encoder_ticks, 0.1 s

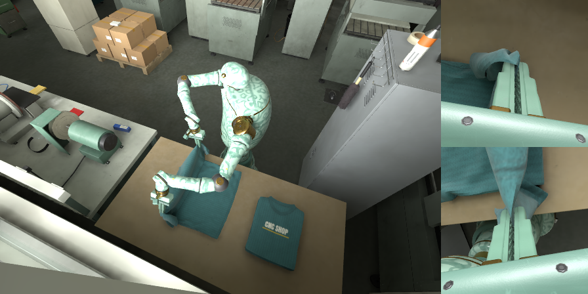R joints 100 -1 -102 102 115 -75 63, 321 119 164, -11 22 -97, 85 -49 -21, 3. L joints 65 57 -55 78 79 -112 -69, 554 540 162, 17 47 -87, 88 -47 -9, 3. Torso joints 337. Base. Camera 312 947 1283, -10 -58 -81, -99 14 2
3184,2040,889,3207,3360,1192,2762,3,2793,2697,1423,2937,2942,778,1257,3,337,0,0,2048

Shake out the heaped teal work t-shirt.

3214,2039,893,3225,3371,1194,2778,3,2795,2711,1448,2968,2960,746,1272,0,316,0,0,2048
